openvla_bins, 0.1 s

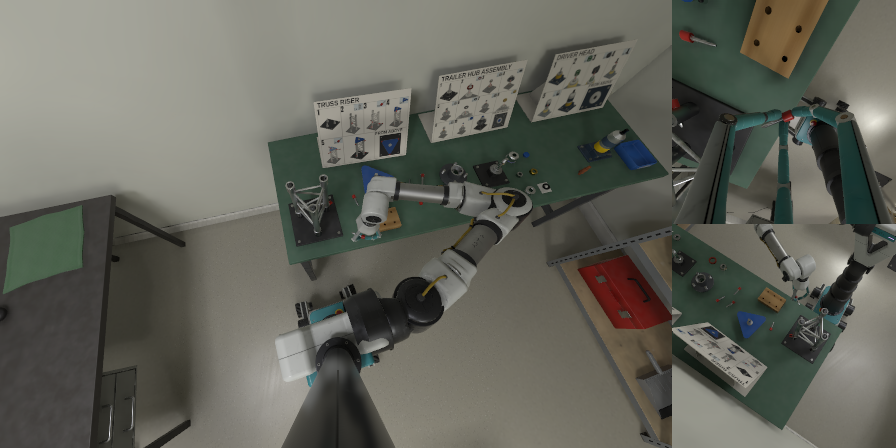R 105 49 1039, -4 33 94, 19 93 -31, 14, tips 0 -10 200, 17 11 199, -9 4 200. Base. Camera 1868, -1 -36 -93

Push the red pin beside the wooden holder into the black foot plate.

110 134 125 129 136 155 0 128 128 128 128 128 128 128 128 128 128 128 128
